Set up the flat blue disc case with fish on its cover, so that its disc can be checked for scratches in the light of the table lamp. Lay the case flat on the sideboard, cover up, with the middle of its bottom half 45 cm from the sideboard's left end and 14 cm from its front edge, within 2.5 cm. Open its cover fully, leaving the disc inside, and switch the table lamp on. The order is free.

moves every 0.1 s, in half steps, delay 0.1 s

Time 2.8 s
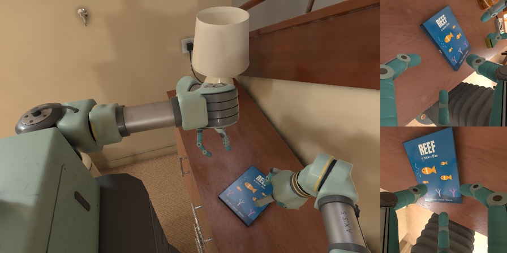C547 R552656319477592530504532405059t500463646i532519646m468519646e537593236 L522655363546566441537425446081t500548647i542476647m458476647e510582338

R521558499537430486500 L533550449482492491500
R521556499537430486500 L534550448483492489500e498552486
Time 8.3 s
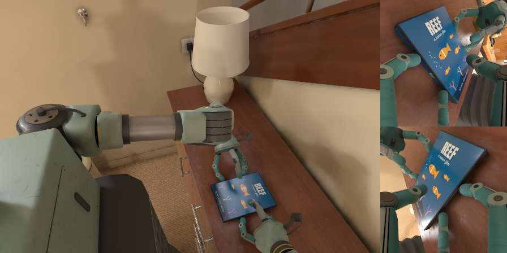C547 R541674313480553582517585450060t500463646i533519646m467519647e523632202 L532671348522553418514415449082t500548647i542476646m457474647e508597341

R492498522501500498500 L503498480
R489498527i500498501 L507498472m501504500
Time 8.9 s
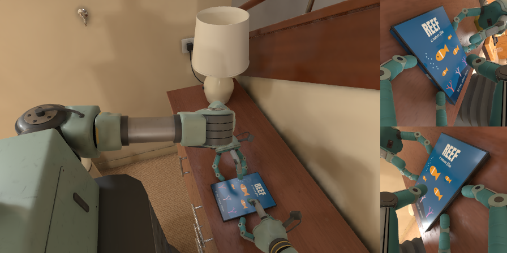C547 R541673314482555582518583448063t500463646i532524647m466523646e524630203 L532670346522556420515417446087t500548647i543469646m458468645e509597337

R481498536511492483500m502494502 L509506463i496510502m501513502
R480498538513490480500i500491500m502493502 Li496511501m501515502
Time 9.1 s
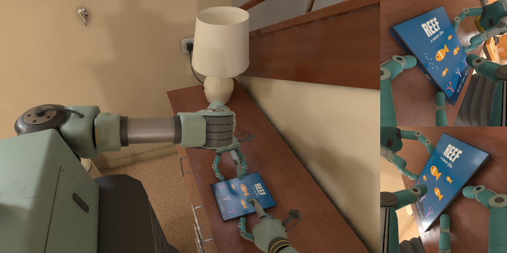C547 R541673315483555581523583448064t500463646i531526647m465522645e524630203 L532670346522557420515418445087t500548647i543468646m458468645e509597337

R480498538515490478500i500489500m503493502 Li495513501m501516502
R480498538516488477500i501486500m503492503 Lm501518502
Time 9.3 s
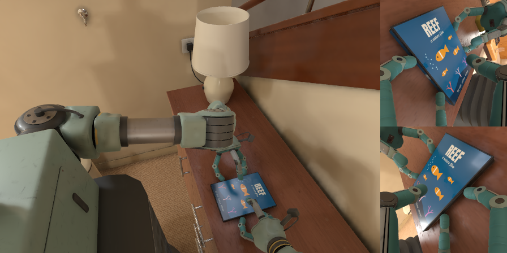C547 R541672315483555582528582450065t500463646i531529646m465522645e524630202 L532670346521557421515418445087t500548647i543468646m458468645e509596337

R478496537518488478500i501484500m504492503 Li495514501m502519502
R478496537518488478500i502482500 Li494515501m502520502
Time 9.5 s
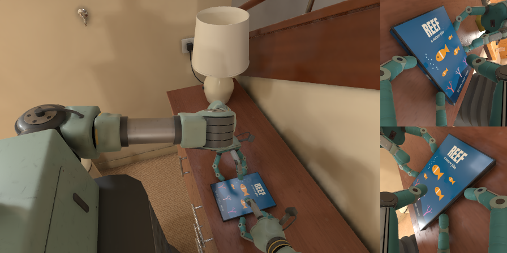C547 R540672315484555582535581452064t500463646i530529646m465519646e524630202 L532670346521557421515418445087t500548647i543469646m457468645e509596337

R476494537519488477500i502480500m505494503 Li494516501m502521502
R477496535519488477500i502484499m506492502 Li494517501m504519502
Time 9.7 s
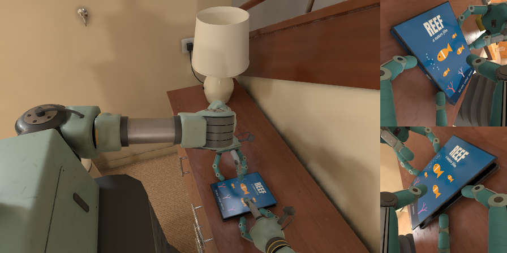C547 R539671315484554582541580456061t500463646i533514647m465522646e524630202 L532670347520557421515418445086t500548647i543470647m458469646e509596337

R479500532519490479500i500502500 Li494518500m503520502
R481502533519492479500i500508500m507489502 Li494519500m503521501
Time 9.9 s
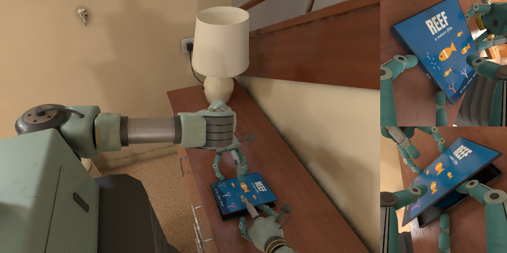C547 R539670315483554583548578459060t500463646i533510646m464522646e524630201 L532670347520557420515418445085t500548647i544471647m459469646e509597337

R481502533521494481500m508488502 L510506462488496496500i493520499m503522501
R481502533519496482500i500504500 Li493520499m502523501
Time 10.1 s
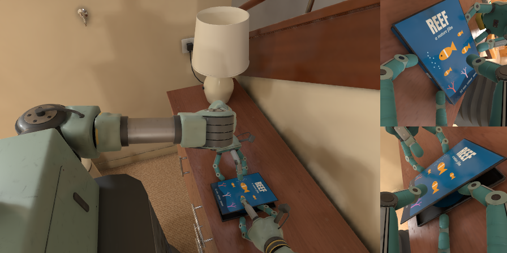C547 R539670315483553583553576462062t500463646i532517646m463521647e524630201 L532671347519557420515418445084t500548647i544473647m460469646e509597337

R480504535520496485500m511489501 Li492520498m501524501
R480504535518496487500m513489501 L509504461m501524501
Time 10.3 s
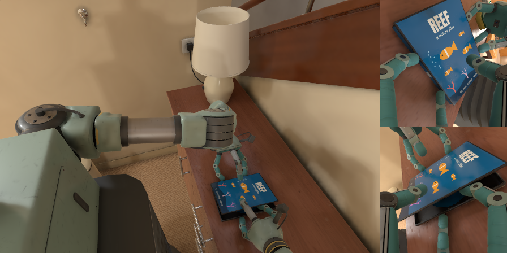C547 R538670315484552584557574465063t500463646i532518646m461520647e523630200 L532671347519557420515418445083t500548647i544475648m460470646e509597337

Rm514489500 Li491518497m501525501
Rm516489500 L510504459m500526501
